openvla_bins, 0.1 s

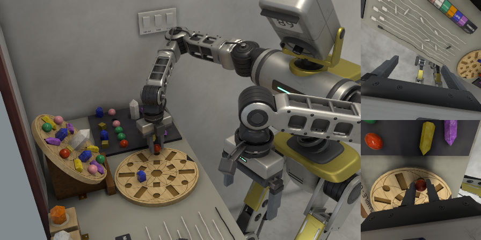R -83 94 1443, 3 82 56, 84 -33 43, 27. L 138 151 837, 3 83 56, -60 -43 67, 110. Base. Camera 1728, -3 -83 -56

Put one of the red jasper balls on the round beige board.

127 130 129 128 128 128 0 128 128 128 128 128 128 255 128 128 128
